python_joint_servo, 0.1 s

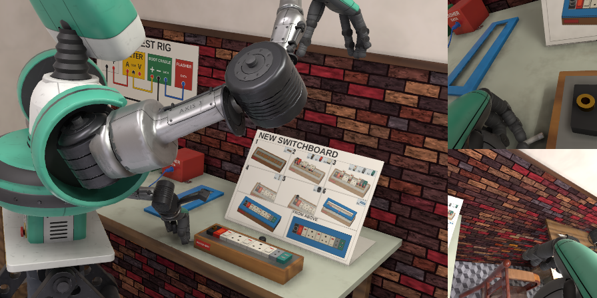R joints 122 37 -70 86 -97 105 -133, 474 -148 607, 0 0 -100, 100 0 0, 96, tips 15 -12 123, 21 106 124, 4 106 125, -13 107 122, -28 104 102. L joints -15 31 -20 118 -18 -84 105, 360 280 -5, 23 -9 -97, -38 -92 -1, 0, tips 18 -36 106, 19 -52 108, 6 -44 65, -10 -41 59, -22 -41 53. Torso joints 354. Base. Camera -129 -1068 744, 38 87 -31, 92 -38 6
right.servo_j([2.125, 0.646, -1.218, 1.501, -1.693, 1.839, -2.320])
right.gripper.move(0.096)
right.move_thumb(0.015, -0.012, 0.123)
right.move_index(0.021, 0.106, 0.124)
right.move_middle(0.004, 0.106, 0.125)
right.move_ring(-0.013, 0.107, 0.122)
right.move_little(-0.028, 0.104, 0.102)
left.servo_j([-0.257, 0.538, -0.348, 2.066, -0.309, -1.463, 1.824])
left.gripper.move(0.000)
left.move_thumb(0.018, -0.036, 0.106)
left.move_index(0.019, -0.052, 0.108)
left.move_middle(0.006, -0.044, 0.065)
left.move_ring(-0.010, -0.041, 0.059)
left.move_little(-0.022, -0.041, 0.053)
torso.move(0.354)
base.move(0.000, 0.000, 0.000)

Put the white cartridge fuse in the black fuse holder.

right.servo_j([2.125, 0.645, -1.218, 1.499, -1.693, 1.839, -2.320])
left.servo_j([-0.256, 0.538, -0.348, 2.066, -0.307, -1.465, 1.822])
left.move_thumb(0.018, -0.039, 0.105)
left.move_index(0.020, -0.050, 0.106)
left.move_middle(0.006, -0.043, 0.065)
left.move_ring(-0.010, -0.041, 0.058)
left.move_little(-0.021, -0.041, 0.052)
